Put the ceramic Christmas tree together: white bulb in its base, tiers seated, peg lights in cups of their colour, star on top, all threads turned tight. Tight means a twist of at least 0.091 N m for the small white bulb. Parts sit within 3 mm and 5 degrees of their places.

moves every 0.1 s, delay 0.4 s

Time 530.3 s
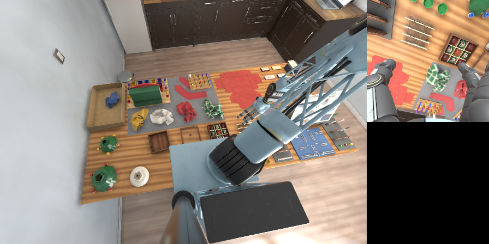C565 R625716368500600500413500451134t500418677i530623659m500575680r470623659e616539327

R438485522500487501500e465489514
R437486520500487500500e466490512
R436486517500487500500e466491510
R435486514500487501500e466491509
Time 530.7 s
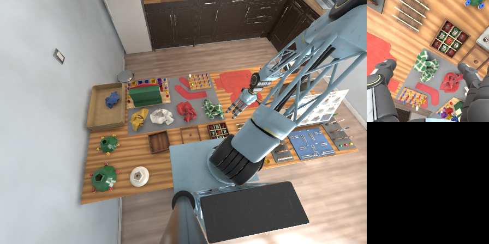C565 R598708380500600500425500434141t500417676i530625657m500581678r470625657e600533335

R434487510500487501500e466492508
R434488508500487501500
R433489504500487500500
R433489501500487500500
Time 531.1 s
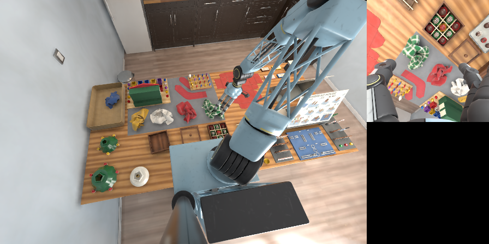C565 R572703387500600500438500421141t500417676i530625657m500581678r470625657e585529339

R432490498500487501500
R433490496499486501500
R434492492499486501500
R434492489500487500500
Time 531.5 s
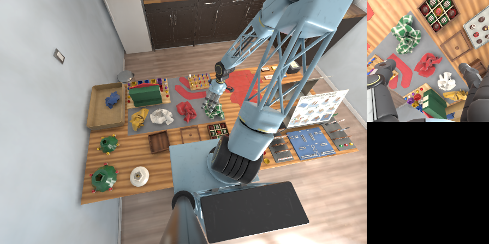C565 R545698388501600500454500411141t500417676i530625657m500581678r470625657e570526342

R433493485500487501500
R434492483500486501500
R437493480500486501500
R438494477500487500500
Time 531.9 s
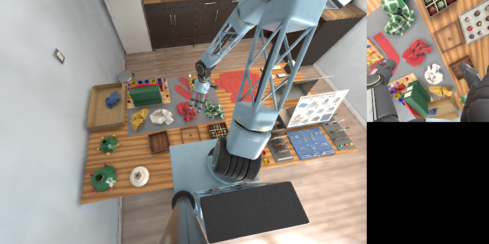C565 R521695385500600499469499405141t500417676i530625657m500581678r470625657e557524343

R437495473500487500500
R438495471500486500500
R441495468499486501500
R443496465499486501500
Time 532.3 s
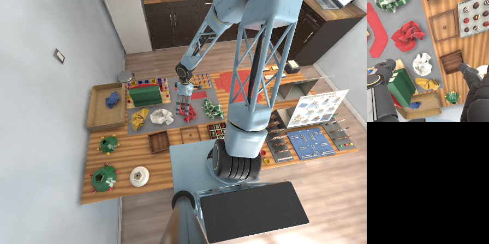C565 R495692377500600500488500401141t500417676i530625657m500581678r470625657e542523343

R444497462500487501500
R445497460500487500500
R447497457500487500500e464502491
R450497455499487501500e465503490
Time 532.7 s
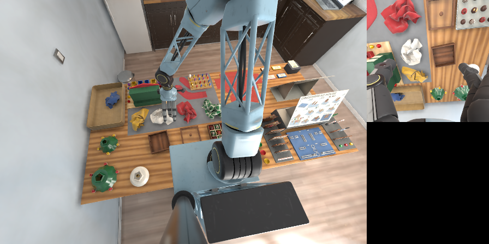C565 R471690365500600499507499400141t500417676i530625657m500581678r470625657e529524342

R453498452499487501500e466503489
R455498450499486501500
R457498447500486500500
R460498446500487500500
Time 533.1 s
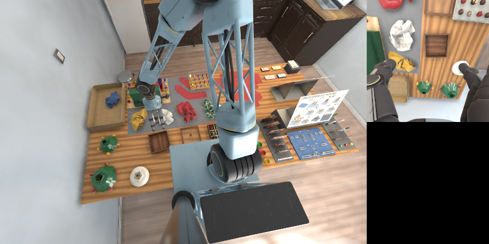C565 R447689345501600499528499404141t500417676i530625657m500581678r470625657e514524339

R462499443500487500500
R465499442499487501500
R468499441499487501500
R471499439500488500500
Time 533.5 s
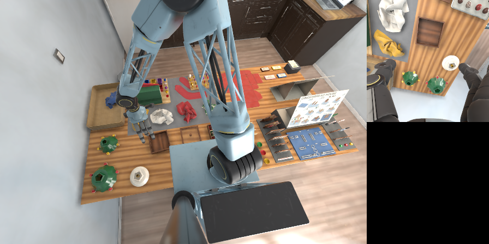C565 R432688327501600500543499410141t500417676i530625657m500581678r470625657e500526333

R475500437500488500500
R477500436500487500500
R481500436499487501500
R484499437499488501500
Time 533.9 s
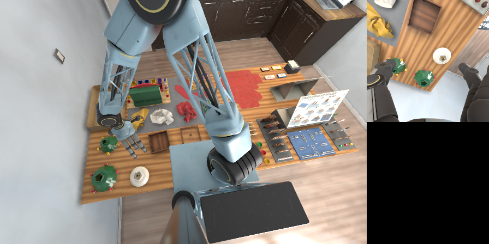C565 R418688299501600500560499420141t500417676i530625657m500581678r470625657e486528326

R489499442499490500500
R492499449500491500500
R495500462500493500500
R498500475499495500500
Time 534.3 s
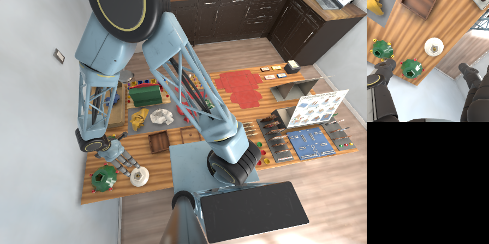C565 R411688277501600500572499431141t500417676i530625657m500581678r470625657e475531316

R500500488
hold
R500500500500500501500
hold
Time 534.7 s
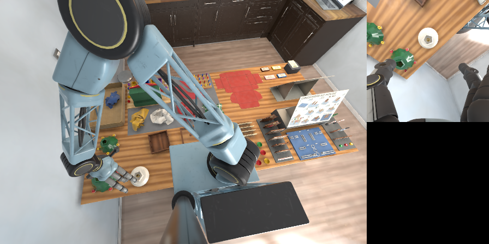C565 R408688261501600500579499438141t500417676i530625657m500581678r470625657e468533309

hold
hold
hold
hold
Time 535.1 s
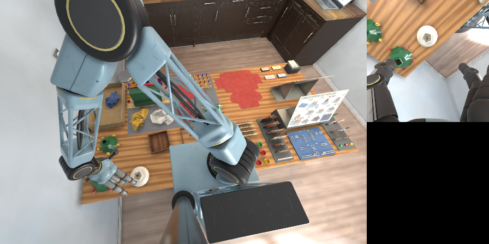C565 R408688259500600500579499439141t500417676i530625657m500581678r470625657e468533309

R501502500
R501505500e500506500
R500510500e500511500
R500514500e501515500
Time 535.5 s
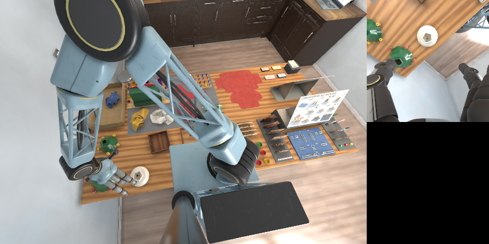C565 R408688260500600500579499439141t500417676i530625657m500581678r470625657e468533309

R500517500e500518500
R501521500e499521500
R501525500e497523500
R500526500e497524499
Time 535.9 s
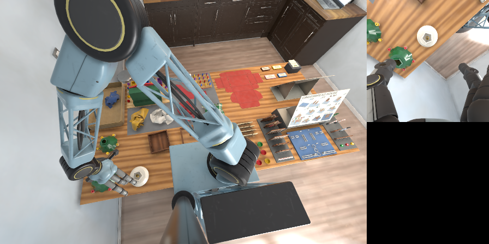C565 R408688259500600500579499439141t500417676i530625657m500581678r470625657e467533309

R500524500e499524499
R500523500e500523500
R501522500e500522500
R501522500e500522500
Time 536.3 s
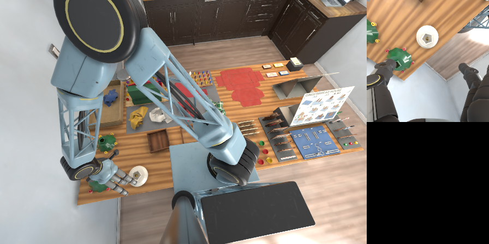C565 R408690259501600500579499439141t500417676i530625657m500581678r470625657e466533309

R500522500e500522500
R500521500e500522500
R500520500e501521500
R501521500e501522500
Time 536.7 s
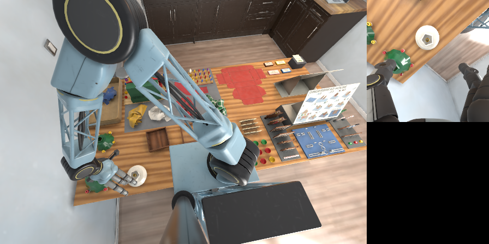C565 R408690259500600500579499439141t500417676i530625657m500581678r470625657e466532308

R501523500e500523500
R501523501e500523500
R500523500e499523500
R500522500e500522500
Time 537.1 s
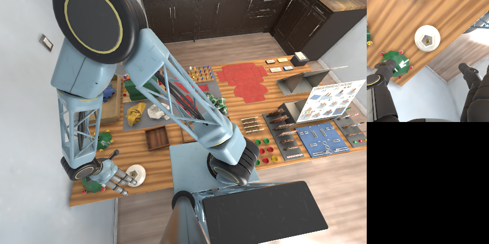C565 R408690259500600500579499439141t500417676i530625657m500581678r470625657e467533309

R500521500e500522500
R500520500e501521500
R500520500e501521500
R501522500e500522500
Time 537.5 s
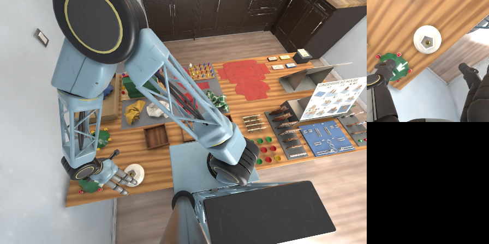C565 R408690259500600500579499439141t500417676i530625657m500581678r470625657e466534309

R501522500e500522500
R501522500e500522500
R500522500e500522500
R500521500e500522500
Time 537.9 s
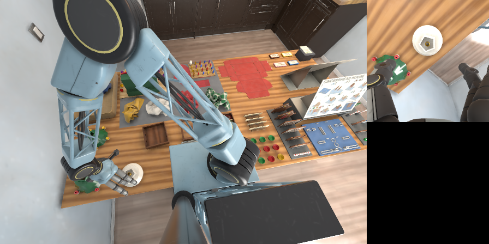C565 R408690260500600500579499439141t500417676i530625657m500581678r470625657e466532309

R500520500e500521500
R500520500e500521500
R500521500e500521500
R500522500e500522500
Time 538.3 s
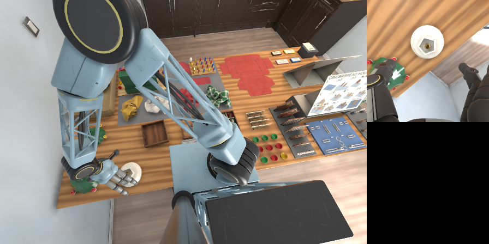C565 R408690259500600500579499439141t500417676i530625657m500581678r470625657e466533309

R501522500e500522500
R501521500e501521500
R500521500e501521500
R500521500e501522500
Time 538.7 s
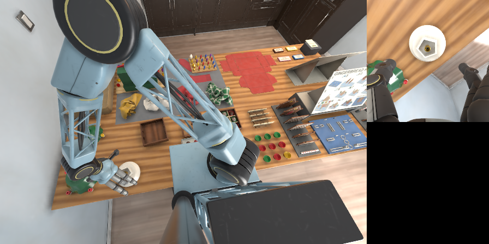C565 R408690259500600500579499439141t500417676i530625657m500581678r470625657e466532309

R500519500e502521500
R501516500e504519501
R501511500e503514500
R501508500e501509500
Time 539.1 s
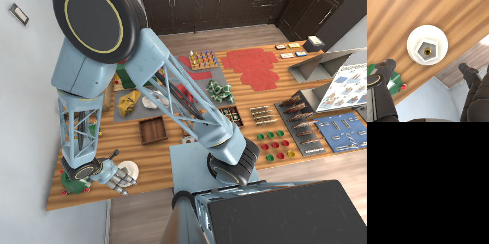C565 R408690259500600500579499439141t500417676i530625657m500581678r470625657e467532309

Re499503500
hold
R500500500
hold
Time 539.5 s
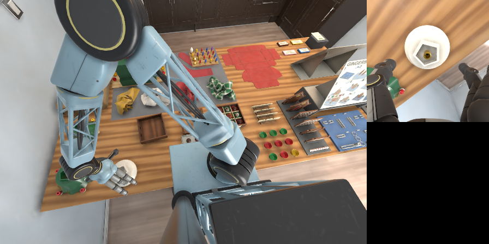C565 R408688260500600500579499439141t500417676i530625657m500581678r470625657e468532309

hold
R501515502t500501500m500499500
R501529504t500504501i500498502m500493502r500498502
R501537504t500502500i500501500m500498500r500501500
R500533502t500502500i500499500m500496501r500499500
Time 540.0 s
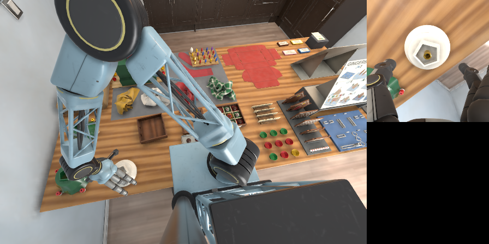C565 R408688260500600500579499439141t500417676i530625657m500581678r470625657e468533309

R502526500500500500500t500506501i500496503m500492501r500496503
R501519500t500499500i500499500m500501500r500499500
R500510500t500502500i500502498m500496500r500502498
R500503500t500498499i500509492m500505499r500509492
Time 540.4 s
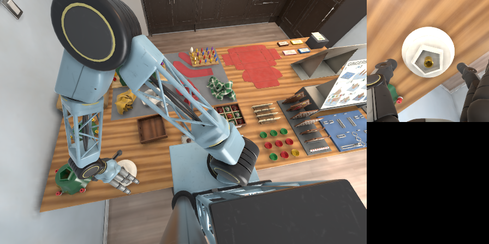C565 R409701261501600499579499439135t500419676i530625657m500577679r470625657e460539308

hold
Ri500505496r500505496
Ri500504497r500504497
Rt500505500i500501499m500497500r500501499
